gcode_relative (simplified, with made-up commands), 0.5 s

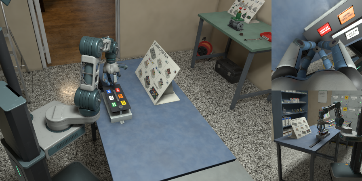R 492 42 122, -1 0 -100, -95 32 1, 18, tips 0 -18 157, 18 0 157, 0 20 158, -19 0 157. Base. Camera -405 -927 1045, 61 52 -60, 66 -75 3

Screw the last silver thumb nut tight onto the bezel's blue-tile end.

G91 G1 X-0.2 Y0.1 Z-8.4 A0.0 B0.1 C13.4 S3.5
M100 (index) -0.8 1.0 -1.0
M100 (ring) -0.7 1.0 0.8
